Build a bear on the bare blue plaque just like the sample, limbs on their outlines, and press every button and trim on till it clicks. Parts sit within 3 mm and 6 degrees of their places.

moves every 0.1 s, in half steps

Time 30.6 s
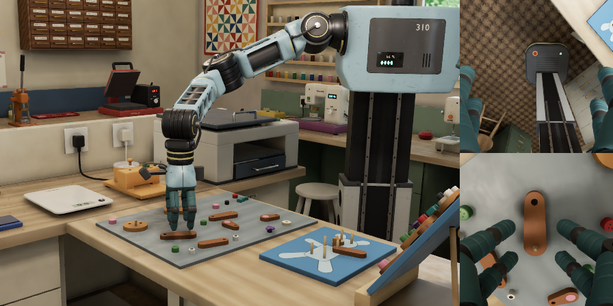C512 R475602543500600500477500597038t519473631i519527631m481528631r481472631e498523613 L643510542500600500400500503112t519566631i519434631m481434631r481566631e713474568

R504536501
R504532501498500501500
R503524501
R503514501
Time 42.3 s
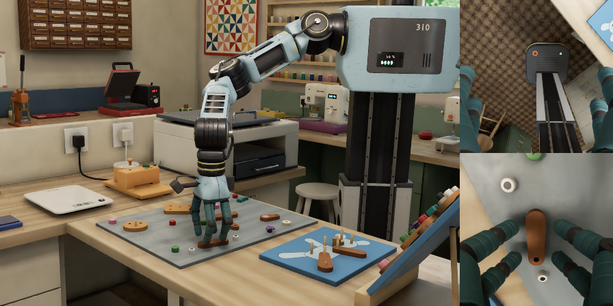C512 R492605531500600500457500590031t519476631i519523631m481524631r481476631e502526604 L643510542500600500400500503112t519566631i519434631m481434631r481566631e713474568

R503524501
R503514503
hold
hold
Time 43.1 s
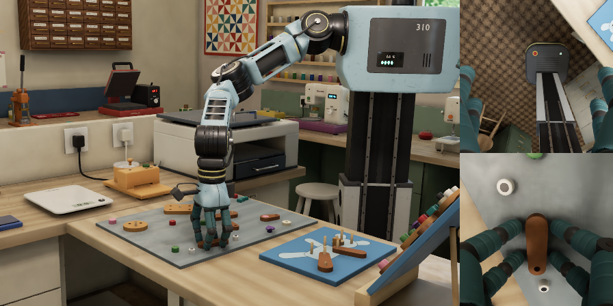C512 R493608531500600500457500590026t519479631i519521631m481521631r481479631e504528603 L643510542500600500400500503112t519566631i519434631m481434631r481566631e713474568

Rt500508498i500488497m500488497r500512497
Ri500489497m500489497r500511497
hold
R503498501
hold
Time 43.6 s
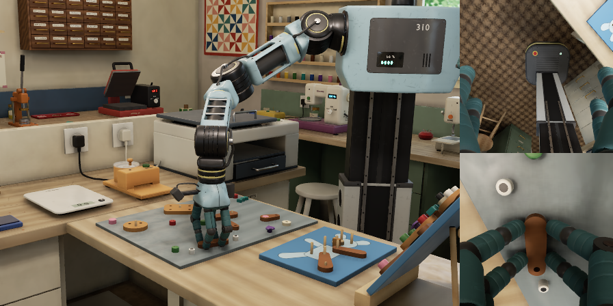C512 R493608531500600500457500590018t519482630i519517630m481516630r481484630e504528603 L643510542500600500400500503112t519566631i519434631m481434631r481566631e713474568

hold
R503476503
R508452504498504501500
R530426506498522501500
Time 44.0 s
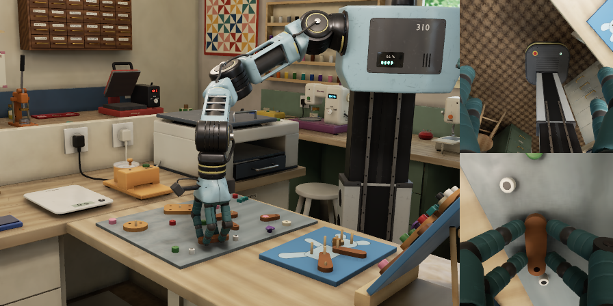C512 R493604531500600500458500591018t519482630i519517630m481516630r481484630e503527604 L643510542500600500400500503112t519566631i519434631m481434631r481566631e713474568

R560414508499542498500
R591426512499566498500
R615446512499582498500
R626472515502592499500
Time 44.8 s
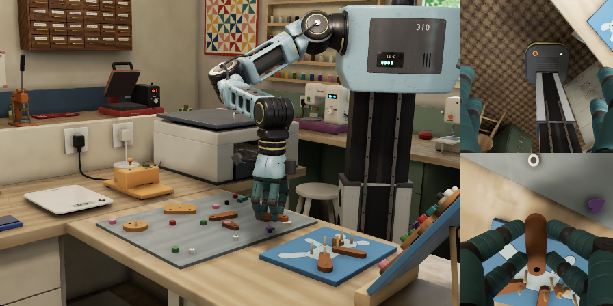C512 R527593534500600499543501590018t519482630i519517630m481516630r481484630e502527607 L643510542500600500400500503112t519566631i519434631m481434631r481566631e713474568

R629506516499594498500
R617512513501586497500
R602516512502574499500
R577522509500554500500
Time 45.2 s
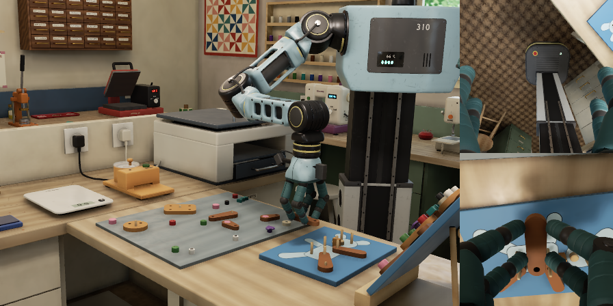C512 R545595535500600500579500562018t519482630i519517630m481516630r481484630e509536604 L643510542500600500400500503112t519566631i519434631m481434631r481566631e713474568

R556524508500534500500
R532520506499518498500
hold
hold
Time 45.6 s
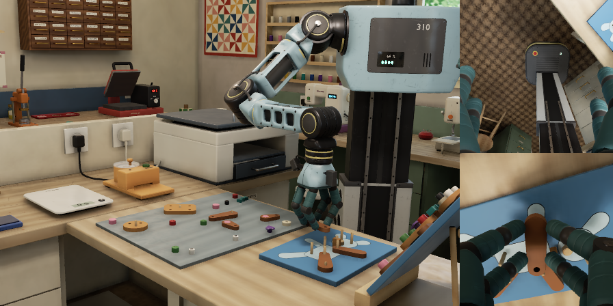C512 R551598536500600499585500553018t519482630i519517630m481516630r481484630e513540603 L643510542500600500400500503112t519566631i519434631m481434631r481566631e713474568

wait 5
R499500503
hold
hold
hold
hold
R501500502
R501504502
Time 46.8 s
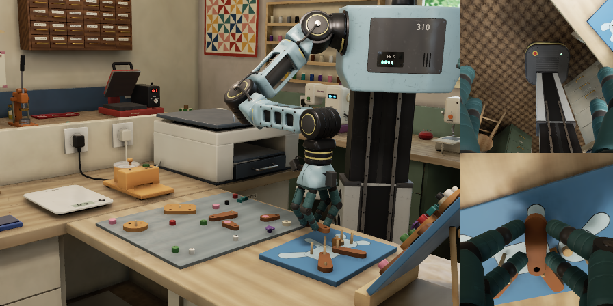C512 R550598536501600499585500553018t519482630i519517630m481516630r481484630e513540603 L643510542500600500400500503112t519566631i519434631m481434631r481566631e713474568

R501506502501502502500
R501508502
R501508502
R501510502
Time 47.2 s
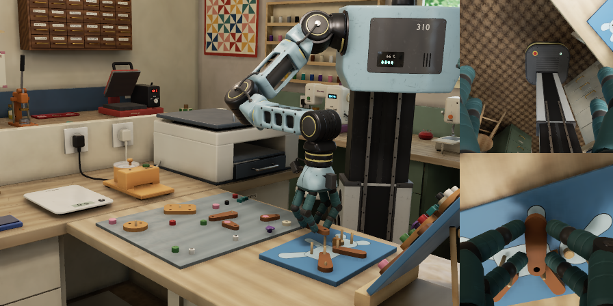C512 R550599536500600500585500552018t519482630i519517630m481516630r481484630e513540603 L643510542500600500400500503112t519566631i519434631m481434631r481566631e713474568

R501512502
R501512502
R501512502
R501512502t500505498
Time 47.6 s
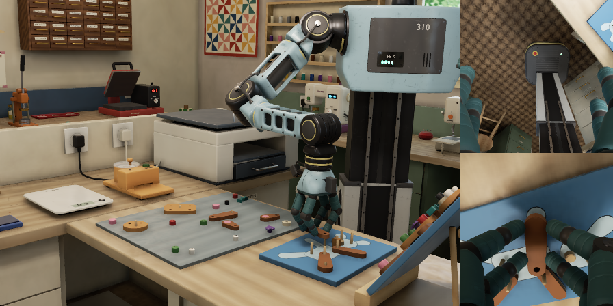C512 R550601536500600500585500552018t519482630i519517630m481516630r481484630e514541603 L643510542500600500400500503112t519566631i519434631m481434631r481566631e713474568

R501512502
R501512502
R501512502
R501514502
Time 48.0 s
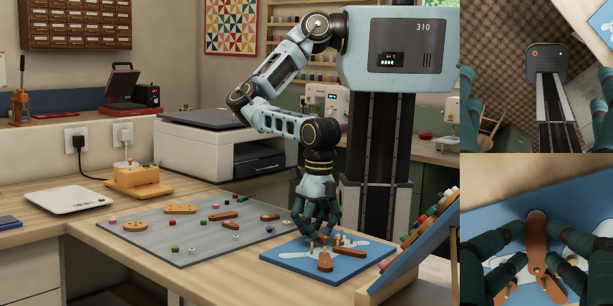C512 R550604536500600500585500552018t519483630i519517630m481516630r481484630e514541603 L643510542500600500400500503112t519566631i519434631m481434631r481566631e713474568

R501514502
R501512502
R501512502
R501512502
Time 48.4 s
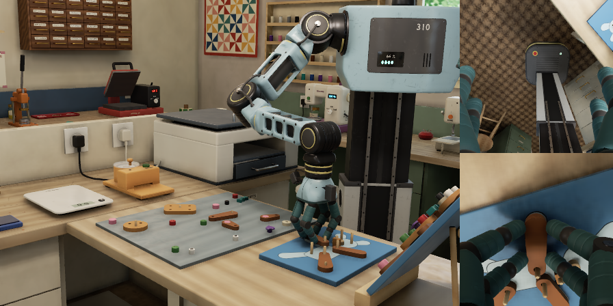C512 R550606536500600500585500552018t519483630i519517630m481516630r481484630e515542603 L643510542500600500400500503112t519566631i519434631m481434631r481566631e713474568

hold
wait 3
Rt500504499i500494499m500495499r500505499
Rt500501500i500498500m500498500r500502500
R501496502t500499500i500501500m500501500r500499500
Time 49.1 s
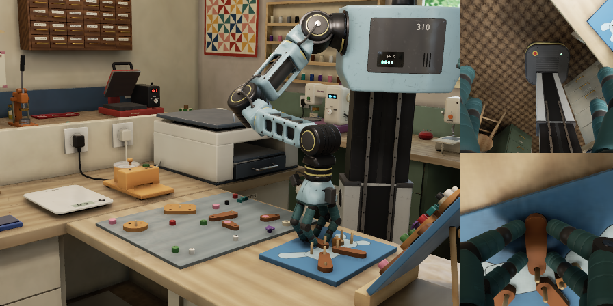C512 R550607536500600500585500552018t519482630i519517630m481517630r481483630e515542603 L643510542500600500400500503112t519566631i519434631m481434631r481566631e713474568

R501480502
R495458504
R476432515503498501500
R449420531508496506500
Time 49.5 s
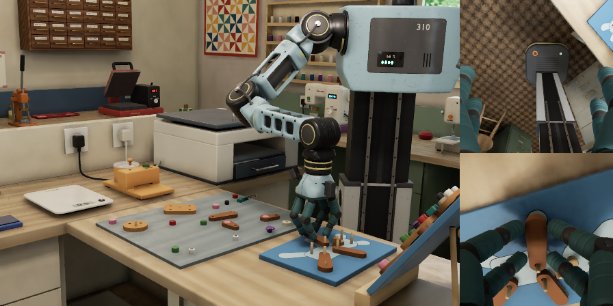C512 R550602536500600500585500552020t519481630i519518630m481518630r481483630e513540603 L643510542500600500400500503112t519566631i519434631m481434631r481566631e713474568

R414432550514492510500t500499500i500501500m500501500r500499500
R386454566519490512500t500498501i500502501m500502501r500497501
R366476575522488515500m500503501
R359490580525488517500i500502501
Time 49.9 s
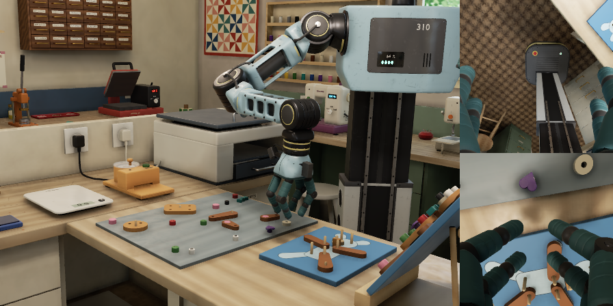C512 R534593545494600508583501556023t519480631i519519631m481519630r481481630e504532609 L643510542500600500400500503112t519566631i519434631m481434631r481566631e713474568

R359500580526488518500
R364504578525488517500t500499500i500501500r500499500
R380514568521490516500i500501500
R400522559517492513500
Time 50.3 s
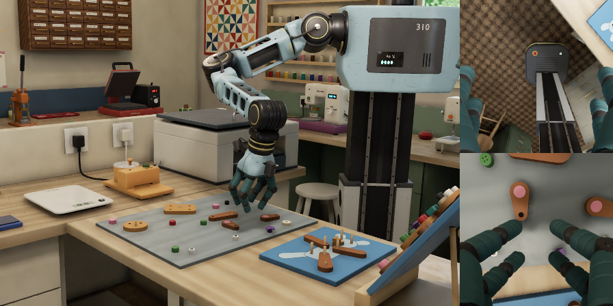C512 R512594557485597520579500561025t519479631i519520631m481520631r481480631e496521616 L643510542500600500400500503112t519566631i519434631m481434631r481566631e713474568

R428528543512494511500
R455528529
R476520515
hold
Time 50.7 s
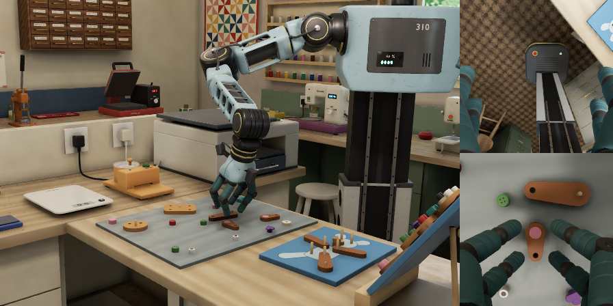C512 R503599563480595525578500563026t519479631i519521631m481520631r481479631e495519619 L643510542500600500400500503112t519566631i519434631m481434631r481566631e713474568

hold
R501500504
hold
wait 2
R504508501t500499500i500502500m500502500r500498500
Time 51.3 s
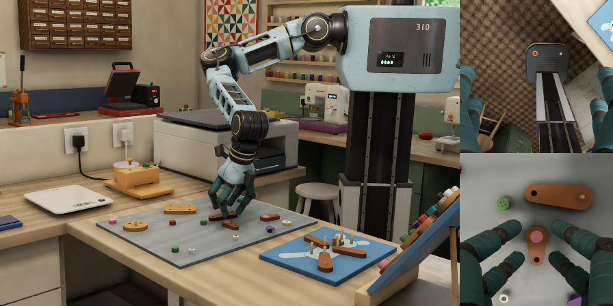C512 R502599563480595525577500563026t519479631i519521631m481520631r481479631e495519619 L643510542500600500400500503112t519566631i519434631m481434631r481566631e713474568

R504518501501500502500
R504528501
R504534501501502502500
R504530501
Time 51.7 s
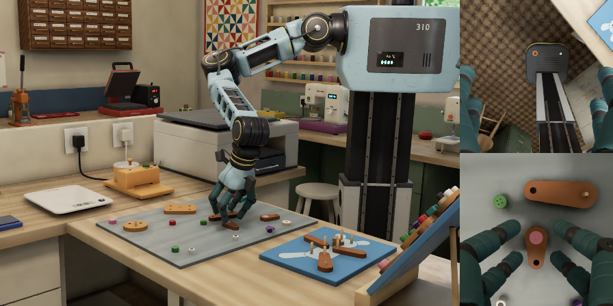C512 R502603563479594525578500563029t519478631i519523631m481522631r481478631e496522618 L643510542500600500400500503112t519566631i519434631m481434631r481566631e713474568

R503522501
R503512501
hold
hold
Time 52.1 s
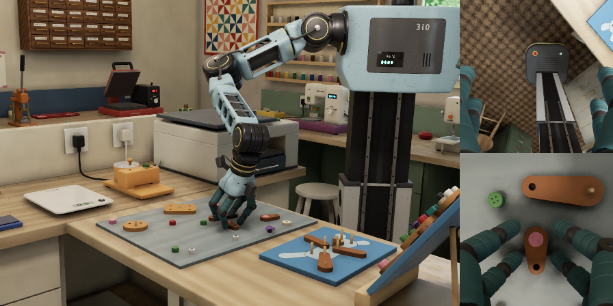C512 R502606563479594526578500563029t519478631i519523631m481522631r481478631e497524617 L643510542500600500400500503112t519566631i519434631m481434631r481566631e713474568

hold
Rt500504500i500495500m500495500r500504500
R501500502
Rt500504500i500495500r500504500
Rt500504500i500495500m500496500r500504500
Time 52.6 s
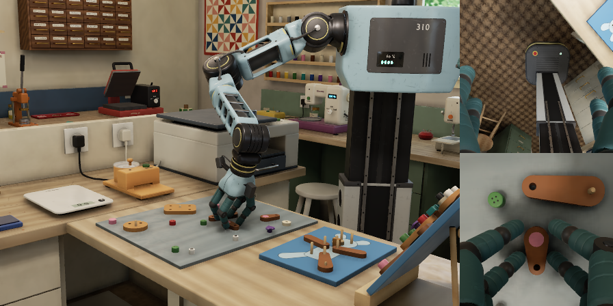C512 R502606563479594525578500563021t519481631i519519631m481519631r481481631e497524617 L643510542500600500400500503112t519566631i519434631m481434631r481566631e713474568

Rt500504500i500495500m500495500r500504500
Rt500504500i500495500r500504500
Rt500504500i500495500m500499500r500499500
Rt500504500i500495500r500499500
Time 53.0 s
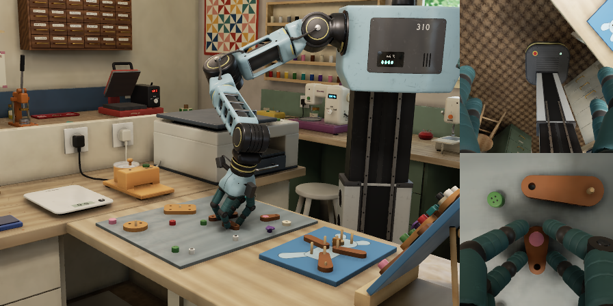C512 R503606563479594525578500563011t519486631i519513631m481518632r481483631e497524617 L643510542500600500400500503112t519566631i519434631m481434631r481566631e713474568

Rt500504500i500495500
Rt500504500i500495500
Rt500504500i500495500
Rt500504500i500495500
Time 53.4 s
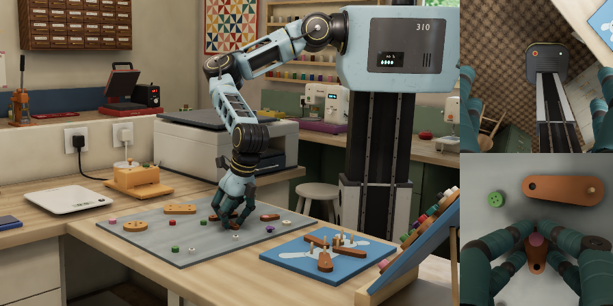C512 R503606563479595525578500563000t519491631i519508631m481518631r481482631e497524617 L643510542500600500400500503112t519566631i519434631m481434631r481566631e713474568

Rt500505500
Rt500501499i500497499m500495499r500504499
Rt500503498i500494497m500492498r500507498
hold
hold
